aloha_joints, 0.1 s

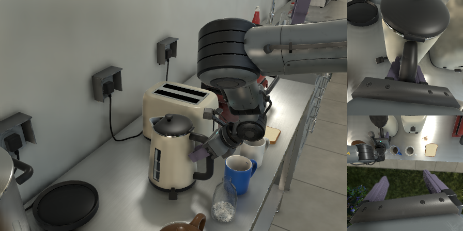R joints 144 26 -114 121 -57 38 -9, 381 -62 499, 6 12 -99, 33 -94 -10, 94. L joints 84 26 -129 103 -39 -58 -17, 532 158 123, 70 9 -70, 12 -99 -1, 28. Torso joints 637. Base. Camera 124 823 703, 52 -69 -50, -80 -60 0
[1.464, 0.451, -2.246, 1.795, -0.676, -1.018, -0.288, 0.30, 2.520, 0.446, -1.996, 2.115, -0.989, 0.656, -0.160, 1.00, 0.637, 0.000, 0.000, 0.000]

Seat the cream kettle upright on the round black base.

[1.486, 0.481, -2.194, 1.835, -0.753, -1.016, -0.266, 0.00, 2.520, 0.444, -1.997, 2.112, -0.988, 0.655, -0.162, 1.00, 0.638, 0.000, 0.000, 0.000]
